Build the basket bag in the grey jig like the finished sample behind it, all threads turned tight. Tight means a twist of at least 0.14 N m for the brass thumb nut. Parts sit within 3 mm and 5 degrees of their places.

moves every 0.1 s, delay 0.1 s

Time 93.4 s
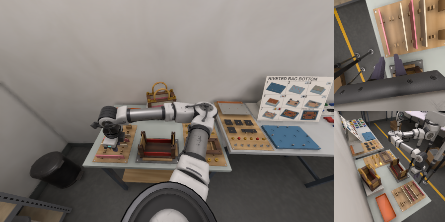C544 R432640324487599500504500600024e529583333

R454527498500500490500e432505515
R460525498500500491500e439508508
R472523498500500494500
R485520499
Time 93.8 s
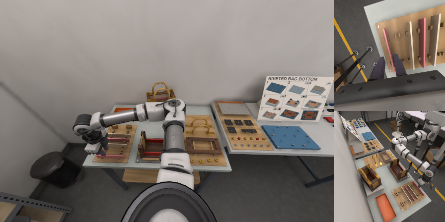C544 R416651323501600500504500600024e505586337

R495512501
R499505501
hold
hold
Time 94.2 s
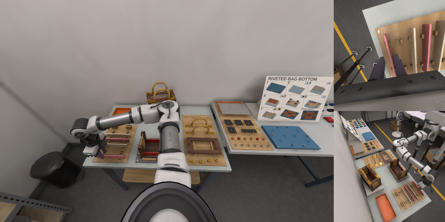C544 R415654323500600500504500600024e503587337

R499508500
R499517501
R499521501
R500518501
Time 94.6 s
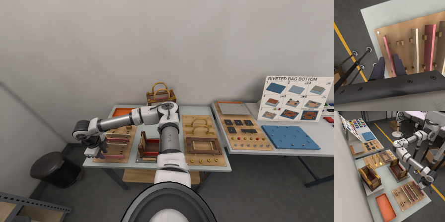C544 R414659323500600500504500600024e503590336

R500511500
hold
hold
R500500500500500500476
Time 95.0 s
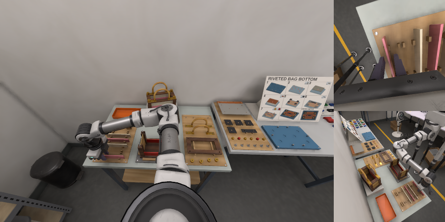C544 R414662323500600500503500600024e502591336

hold
hold
hold
hold
hold
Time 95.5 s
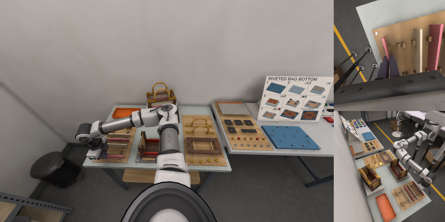C544 R414662323500600500503500600004e502591336

hold
hold
R500488500
R501474500
R508460503
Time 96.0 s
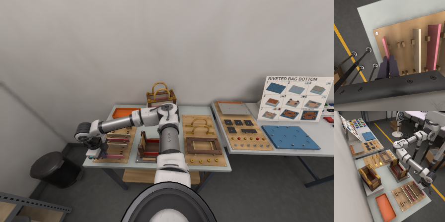C544 R414659323500600500503500600004e503590336

R517452506
R525449509e528475500
R529450509e530478498
R532453510
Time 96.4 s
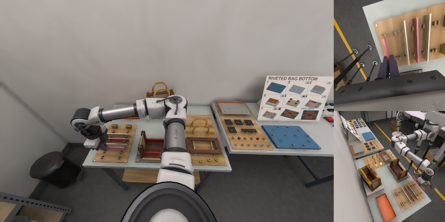C544 R422639326500600500504500600004e509579337

R535455512
R542466514
R548475517
R553488519
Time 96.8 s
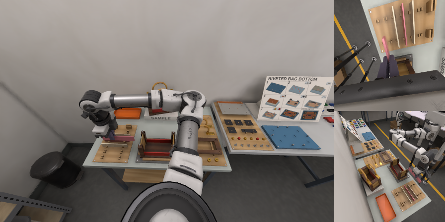C544 R440622332500600500504500600004e530572333

R555496519
R555500519e550507476
R555500520e546507474
R556500520e542505472
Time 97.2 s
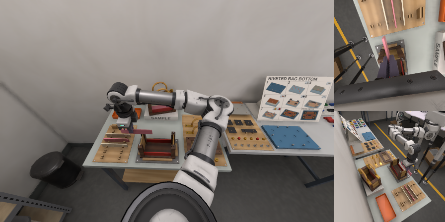C544 R459621339500600500504500600004e546572326

R554501519e539504471
R545508516e531508475
R534515512
R519521506
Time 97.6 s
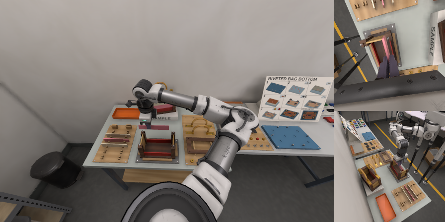C544 R480624346500600500504500600004e562576314

R507521502
R500514500
hold
hold
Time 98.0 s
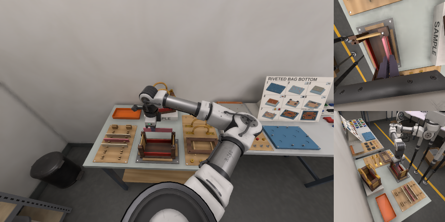C544 R483631347500600500504500600004e565580311

hold
R500501500
R500504500
R500506499
R499506500
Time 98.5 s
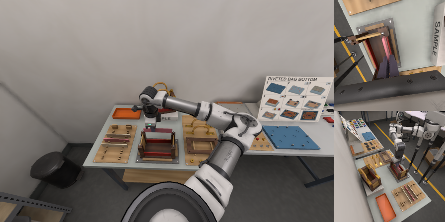C544 R483632347500600500504500600004e565580311

R499505500
R500503500
hold
hold
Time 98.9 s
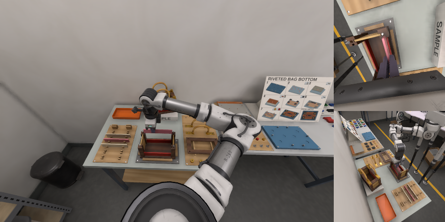C544 R483633347500600500504500600004e565581311

hold
R500509500
R500519500
R500527500e500517499
R500529500
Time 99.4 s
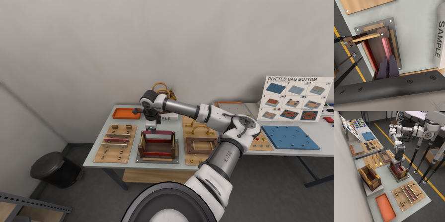C544 R483637347500600500504500600004e565583311

R500527500
R500521500
R500514500
R500509500
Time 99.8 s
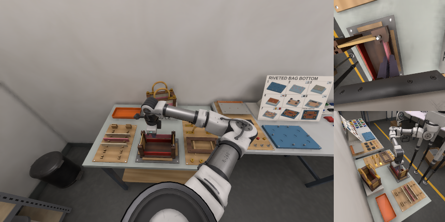C544 R483646347500600500504500600004e565587311

hold
hold
hold
R500500500500500500513
hold
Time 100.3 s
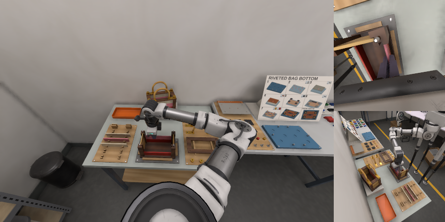C544 R483649347500600500504500600004e565588310

hold
hold
hold
hold
R499488500
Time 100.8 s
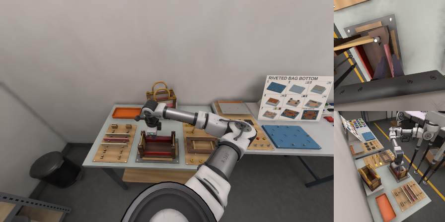C544 R483649347500600500504500600017e565588310

R496474500500500500507
R490460501
R483454501
R471457502
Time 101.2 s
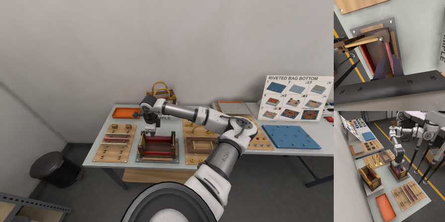C544 R481639347500600500504500600017e564584312

R460467502e466485528
R450482502
R445496503
R445512503
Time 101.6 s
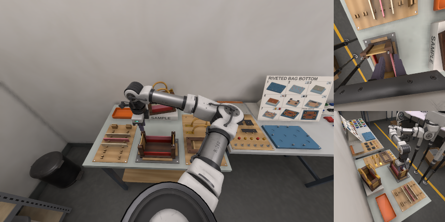C544 R466626348500600500504500600024e552577322

R447522503
R449527503
R449528503
R449528503
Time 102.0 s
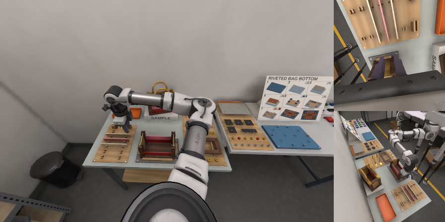C544 R444633349501600499504501600024e532579332

R449528503e453516510
R452527502e454516507
R457526502e458514504
R471524502e473512501
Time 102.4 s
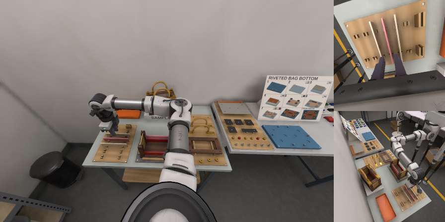C544 R421645350501600499504501600024e508585337

R485521502
R495513501
hold
hold
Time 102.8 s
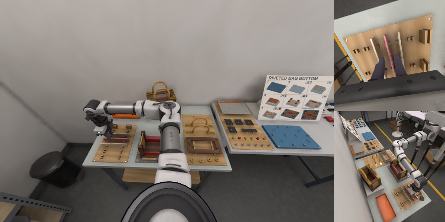C544 R415652350501600499504501600024e504588337

hold
R500509500500500501500
R500519500
R500523500
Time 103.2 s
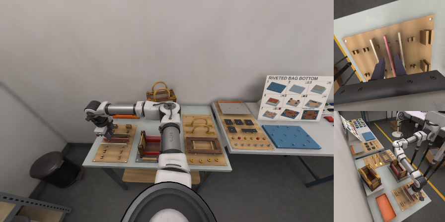C544 R415656350500600500504500600024e504590336

R500520500
R500512500
hold
hold
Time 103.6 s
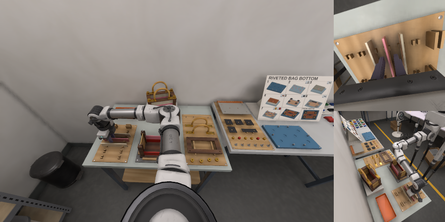C544 R415661350500600500503500600024e504592336

R500500500500500500476
hold
hold
hold
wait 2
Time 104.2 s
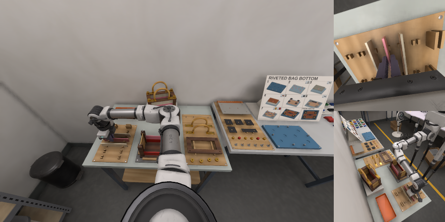C544 R415661350500600500503500600004e504593336

hold
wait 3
R500488500
R502475499
R508460497
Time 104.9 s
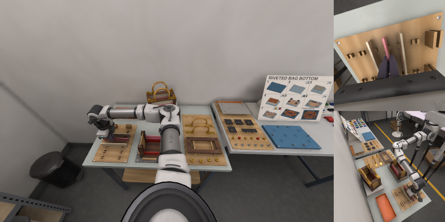C544 R415658350500600500503500600004e504592336

R516452494
R524449491
R529450489e528479498
R532453488
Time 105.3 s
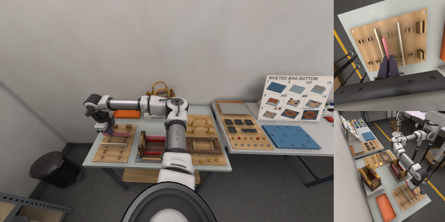C544 R424637347499600500503500600004e514581336

R534456487
R541465485
R548476483
R553488481
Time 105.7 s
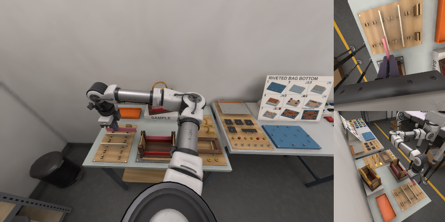C544 R438623342499600500504500600004e525575334

R554496480
R555500479e552506474
R555501480e551509470
R555501480e551497464
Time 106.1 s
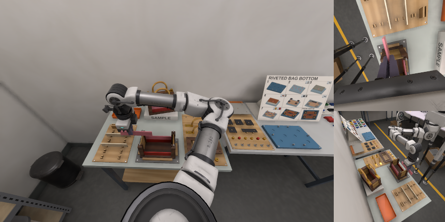C544 R462621333499600500504500600004e551576322

R553502481e549486459
R544508484
R531516488
R516521494
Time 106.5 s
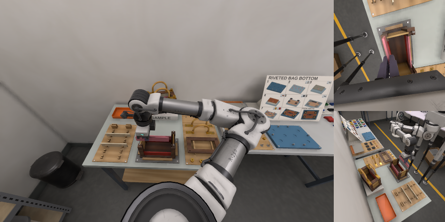C544 R479622327499600500504500600004e566573310

R506521498500500499500
R501514500
hold
hold
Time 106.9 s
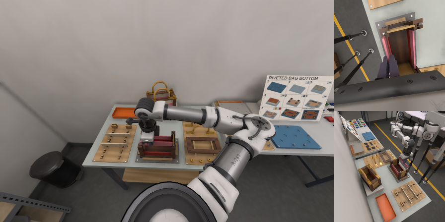C544 R482629326500600500503500600004e570576306

hold
R500501500
R500503501
R500505501
R500506501
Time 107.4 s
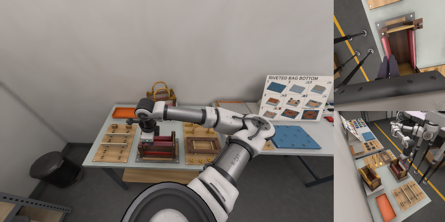C544 R482630326500600500504500600004e570577306

R500506500
hold
hold
hold
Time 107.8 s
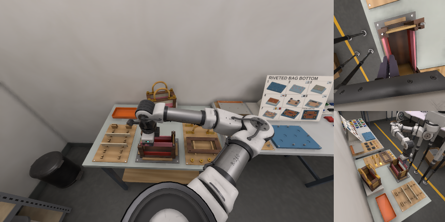C544 R482632326500600500503500600004e570578306

R500509500
R500518500
R500526500
R500529500
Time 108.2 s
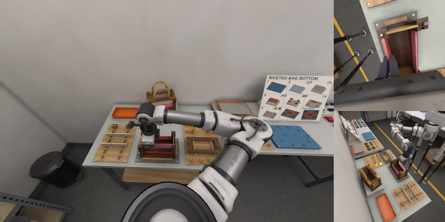C544 R482638326500600500503500600004e570581306

R500527500
R500522500
R500514500
R500508500
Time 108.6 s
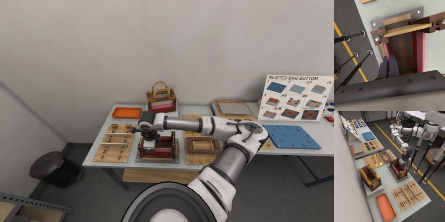C544 R482647326500600500503500600004e570584306

R500503500
hold
hold
R500500500500500500513
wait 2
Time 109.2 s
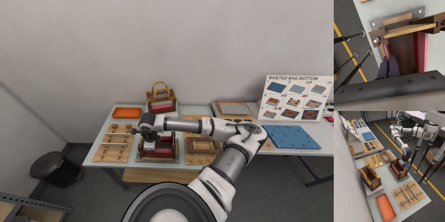C544 R482648326500600500503500600004e570585306

hold
hold
hold
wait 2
R499488500
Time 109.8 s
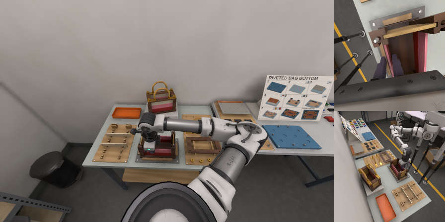C544 R482648326500600500503500600017e570585306

R497474501500500500507e499491503
R490459502
R482452503
R472456506
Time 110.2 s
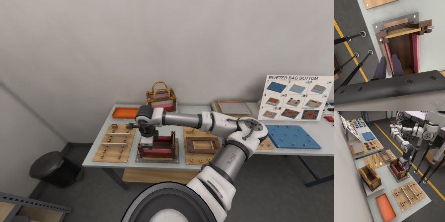C544 R479636326500600500503500600017e568582308

R463468508
R453484511
R447498513
R445511513
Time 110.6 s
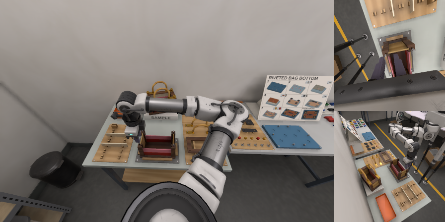C544 R463625330500600500503500600024e555573319

R446520512e447510528
R447526512
R448528512
R449529512
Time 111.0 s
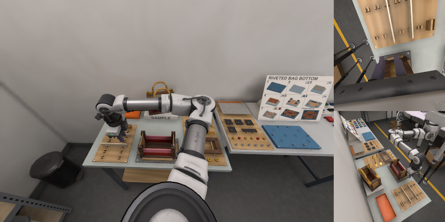C544 R439635336501600499504501600024e528577333

R450529512
R452528511
R456527511
R469525507
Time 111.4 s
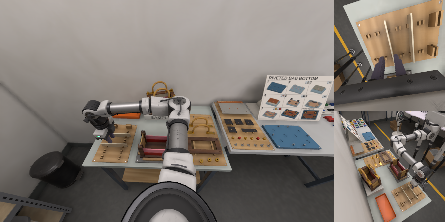C544 R419646340501600499503501600024e509582337

R484522504
R495514502
hold
hold
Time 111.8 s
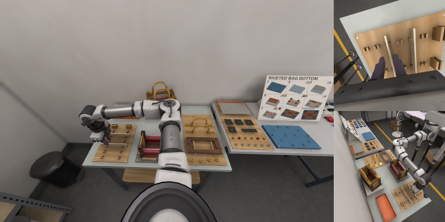C544 R415652341500600500503500600024e504585337

hold
R500509501
R500519501
R500523501
R500520500
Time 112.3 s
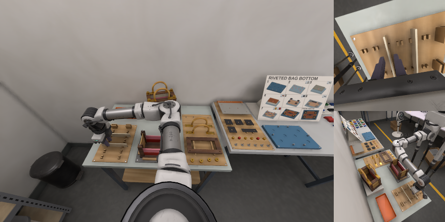C544 R415657341500600500503500600024e504587337

R500512500
R501505500
hold
R500500500500500500476
